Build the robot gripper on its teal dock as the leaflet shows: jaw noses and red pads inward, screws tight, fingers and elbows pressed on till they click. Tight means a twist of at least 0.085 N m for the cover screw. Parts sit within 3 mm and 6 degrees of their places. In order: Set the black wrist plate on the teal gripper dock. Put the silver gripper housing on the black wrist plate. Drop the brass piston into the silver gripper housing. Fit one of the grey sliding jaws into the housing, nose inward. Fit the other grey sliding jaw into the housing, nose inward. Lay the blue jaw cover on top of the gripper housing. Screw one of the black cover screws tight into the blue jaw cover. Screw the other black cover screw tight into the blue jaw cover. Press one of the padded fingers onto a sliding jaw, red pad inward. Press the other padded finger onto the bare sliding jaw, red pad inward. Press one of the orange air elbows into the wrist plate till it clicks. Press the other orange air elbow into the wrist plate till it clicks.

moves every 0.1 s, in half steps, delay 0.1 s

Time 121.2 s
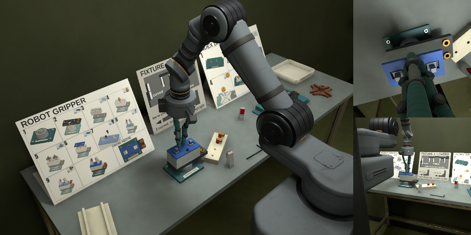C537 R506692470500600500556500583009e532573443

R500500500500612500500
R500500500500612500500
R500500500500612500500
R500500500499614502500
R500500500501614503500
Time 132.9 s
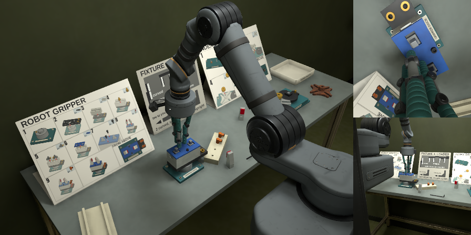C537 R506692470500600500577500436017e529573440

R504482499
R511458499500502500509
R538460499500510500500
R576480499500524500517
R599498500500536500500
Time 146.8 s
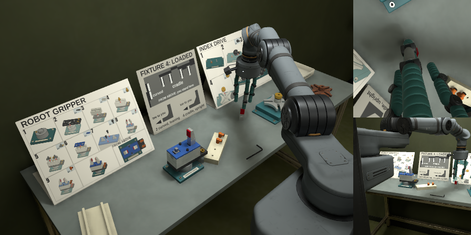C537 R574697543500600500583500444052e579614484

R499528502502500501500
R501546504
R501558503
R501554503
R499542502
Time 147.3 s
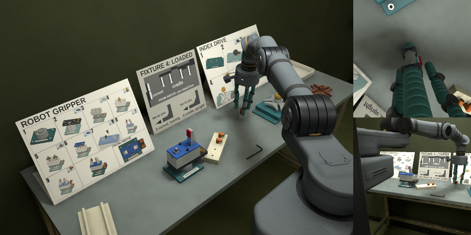C537 R575710543500600500583500444044e579623485

R499526502
hold
hold
R499500502502500501460
R499500502502500501460
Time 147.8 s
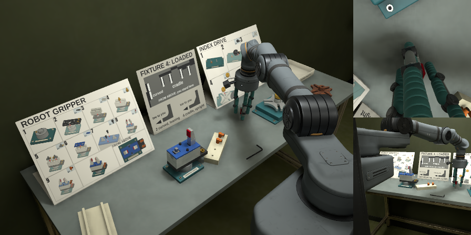C537 R574713543500600501583501444045e579627485

R500498500500500500460
R500500500500500500460
hold
hold
hold
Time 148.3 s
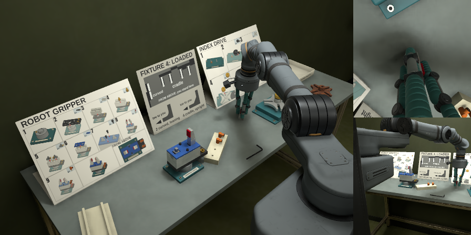C537 R575713543500600501583501444025e579625485

hold
R498474499
R495446496500498500500
R486424483498494499500
R473416466498488499500
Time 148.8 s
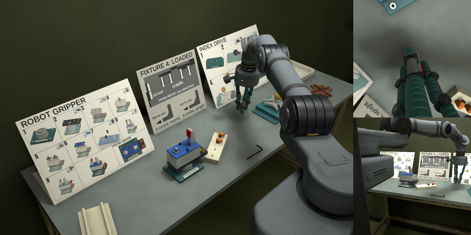C537 R573703542499600502584502446024e577613484

R459422449499474497500
R447436435499460497500
R439450426498450499500
R436460423496444499500
R434466423496438499500
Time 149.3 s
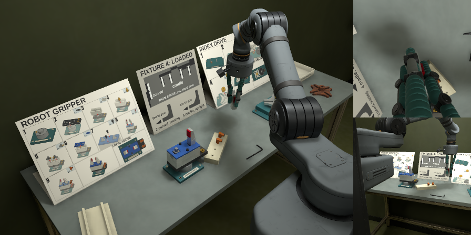C537 R559686525499600502598501482024e566586471

R434468425498434499500
R434468425498428499500
R434468423498426499500
R434468423498426499500
R434468423496424499500
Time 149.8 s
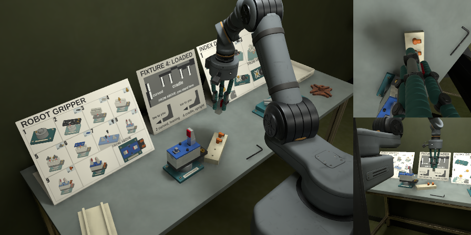C537 R541677504499600502588500548024e556571456

R432468424496424499500
R432468424498424499500
R434468423500426500500
R434468423499430502500
R435468425497436501500
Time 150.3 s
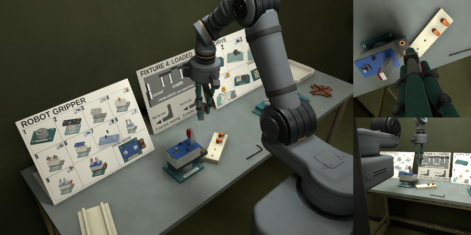C537 R522668482498600501535500594024e549562440

R434474425498440499500
R434488425498446499500
R435508425498454499500
R450542445499466502500
R470572468499478502500
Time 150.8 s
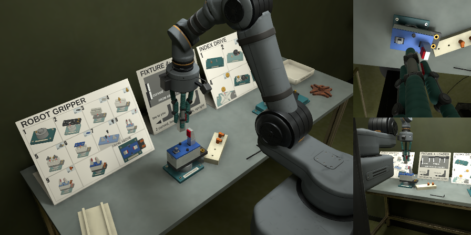C537 R505669463499600499488500599024e540561430

R487570488
R498552499
R502528501
R502508501
hold
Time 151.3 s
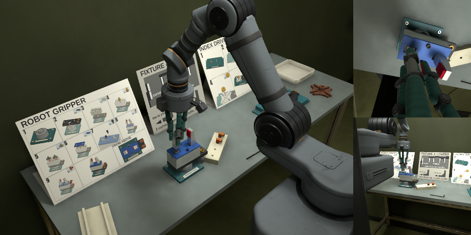C537 R504681461498600499484501599024e535565434

hold
hold
R499504502
R499506502497498501500
R500506500
R502506501499500502500
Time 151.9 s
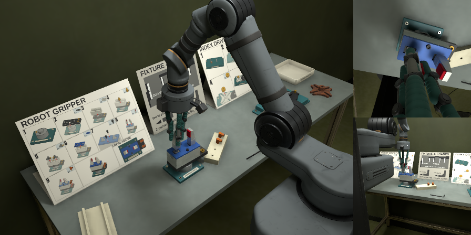C537 R504682462498600498483502599024e535566435

R501506498
R501506498
R500506500
R500506500
R500506500
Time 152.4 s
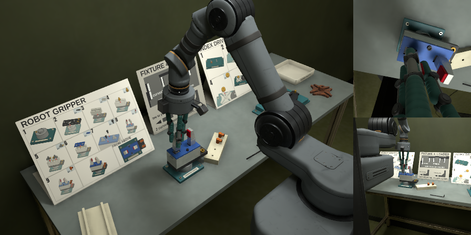C537 R504684461497600498483502599024e534566436

R500506500
R500506500
R499508502
R500508500
R500508500
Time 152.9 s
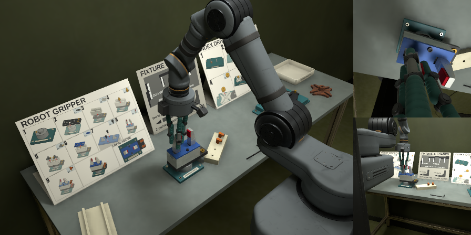C537 R504686462497600498483502599024e534567436

R500510500
R500512500
R500516500
R500518500
hold
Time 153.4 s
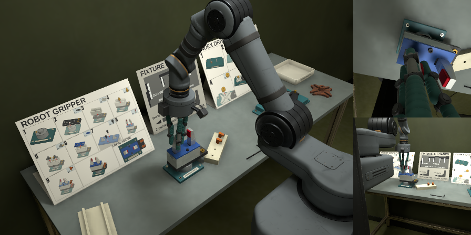C537 R504686461496600498483502599024e533567437

hold
R502514501
R502510501
R502506501
R502502501
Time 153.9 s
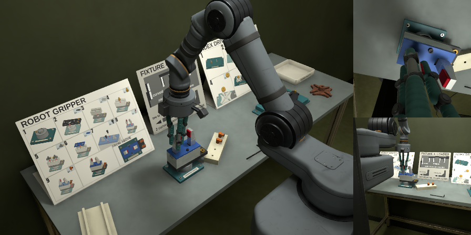C537 R504686461496600498483502599024e534567437

R502498501
R500496500
R500496500
hold
hold
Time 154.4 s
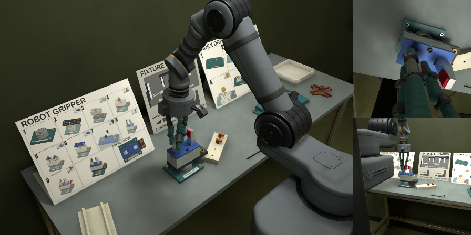C537 R504686462497600498483502599024e534567437

hold
hold
R500500500
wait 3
R500500500500500500511
hold
hold
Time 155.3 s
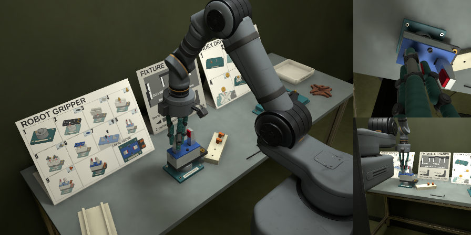C537 R504686462497600498483502599024e534567437

hold
R501488498
R500462500
R505436504
R517420512
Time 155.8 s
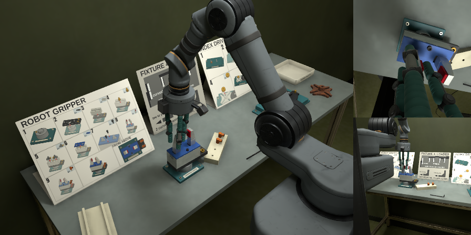C537 R504680462497600498483502599035e537564434

R533428527499508497504
R558466550499526497500
R576504566499542497507
R582530568499554497500
R578542564501562498504
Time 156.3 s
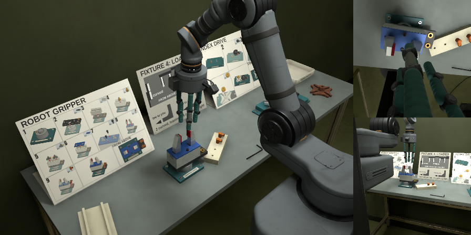C537 R518670473498600498507502600043e548561439

R575546561501564496500
R573548561501564496504
R571554560503562497500
R567564555503556499504
R553574544503544499500
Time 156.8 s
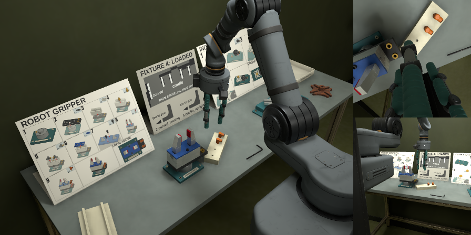C537 R538685490500600499562501578051e555570454

R538576533503530499500
R520566517
R506548506
R500522500
R498504499
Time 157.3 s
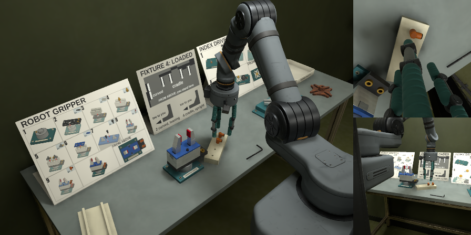C537 R545702496500600499575501566053e555579464

hold
hold
R500508500500500500489
R500516500500502500477
R500518500
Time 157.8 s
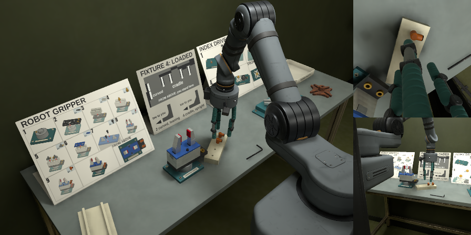C537 R545702496500600500575500566053e555580464

R500518500500500500478
R501522498
R501526498
R500528500
R500528500
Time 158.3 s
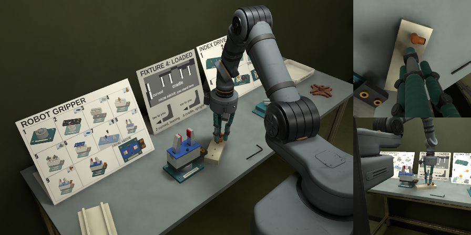C537 R545709496500600500576500565027e554585467

R500516500
R500504500
hold
R500500500500500500490
hold
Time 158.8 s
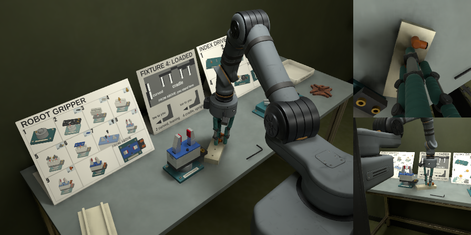C537 R545712496500600500576500565027e554587468

hold
hold
hold
R500496500500500500497
R500490500
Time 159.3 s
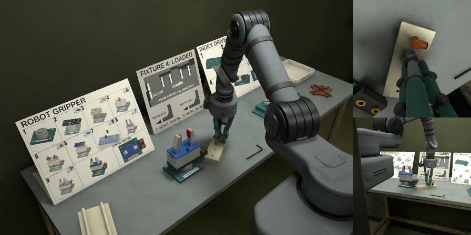C537 R545712496500600500576500565018e554586468

R500486500
R500484500
R500484500
R500486500
R500492500
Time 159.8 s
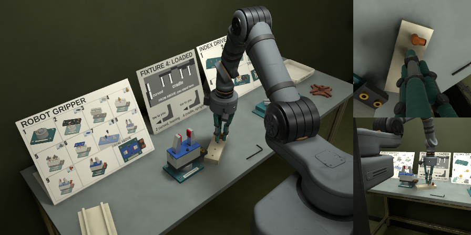C537 R545708496500600500576500565018e554583466

hold
R500500500
R500500500500500500491
R500500500500500500491
R500500500500500500491
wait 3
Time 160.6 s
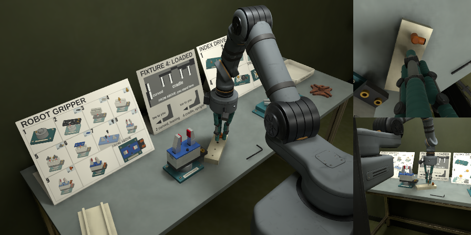C537 R545707496500600500576500565017e554583466

hold
hold
R488482486500486500500
R474466469500466500500
R460464454500438500500
